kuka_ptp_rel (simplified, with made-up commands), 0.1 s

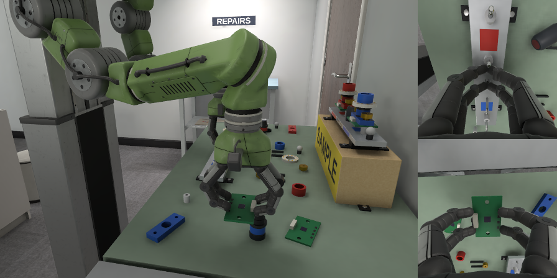R joints 15 -29 64 67 136 126 -59, 419 -288 83, 1 0 -100, -100 1 -1, 38, tips 18 -29 132, 18 24 129, -18 29 131, -18 -29 131. L joints -19 -39 42 99 135 127 -26, 316 115 56, 1 -1 -100, 100 0 1, 0, tips 18 5 147, 18 -7 147, -18 -6 146, -18 7 146. Torso joints 807. Base. Camera 463 -732 366, -21 92 -33, 98 22 -2

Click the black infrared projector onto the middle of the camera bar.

R: GRIP(36.8)
L: PTP_REL {A1 0.01, A2 0.14, A3 -0.27, A4 -0.13, A5 0.25, A6 -0.40, A7 0.24}
